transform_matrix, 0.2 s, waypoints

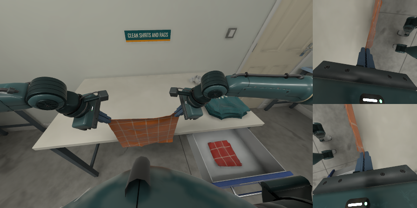R 409 -140 1032, 33 28 -90, 94 0 34, 2. L 400 156 1044, 32 -28 -91, -94 1 -33, 2. Base. Head -7 43. Camera 112 -10 1380, 73 -9 -68, -12 -99 0
right matrix: -0.095 0.940 0.328 0.409 0.960 0.000 0.280 -0.140 0.263 0.342 -0.902 1.032; gripper: 0.002
left matrix: -0.100 -0.942 0.319 0.400 -0.960 0.007 -0.279 0.156 0.261 -0.335 -0.906 1.044; gripper: 0.002
base: 0.000 0.000 0.000
head: -0.120 0.749

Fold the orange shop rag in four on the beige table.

right matrix: -0.095 0.940 0.327 0.409 0.960 0.000 0.279 -0.140 0.263 0.341 -0.903 1.033; gripper: 0.000
left matrix: -0.100 -0.943 0.318 0.400 -0.960 0.007 -0.279 0.156 0.261 -0.334 -0.906 1.044; gripper: 0.000
head: -0.122 0.750
